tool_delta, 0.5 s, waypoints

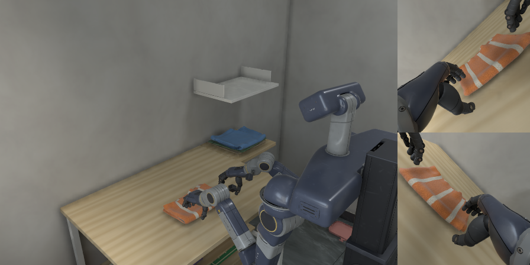R 116 852 1318, -23 97 13, -85 -26 45, 65, tips 15 7 125, 21 87 125, 4 87 125, -12 87 122, -27 88 110. L -30 853 1159, -15 97 21, 55 26 -80, 65, tips 15 -7 124, 21 -87 125, 4 -87 125, -13 -87 121, -28 -89 109. Base. Camera 1735, -1 39 92, 100 3 0

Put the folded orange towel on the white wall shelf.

R489511524525499503499t500500500i500500500m500500500r500500500l500502500 L482484524475501505500t500500500i500500500m500501499r500500500l500500500 B500500500
